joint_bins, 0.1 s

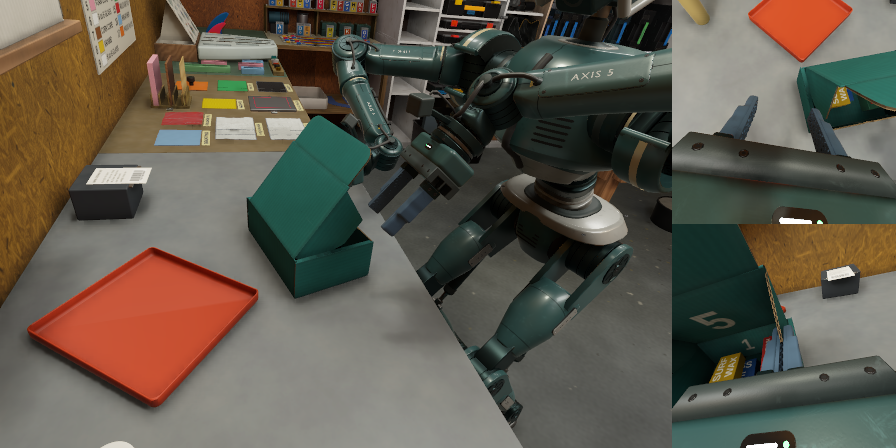R joints 90 41 -123 123 -15 -82 119, 535 -148 107, 99 3 -13, 3 -100 -5, 2. L joints 127 36 -123 119 70 -56 69, 511 119 176, 63 -9 -77, -30 -94 -14, 67. Torso joints 256. Base. Camera 804 503 460, -41 -73 -54, -89 44 9

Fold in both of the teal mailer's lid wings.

128 128 128 128 128 128 128 3 127 127 133 111 158 125 75 154 128 128 128 128
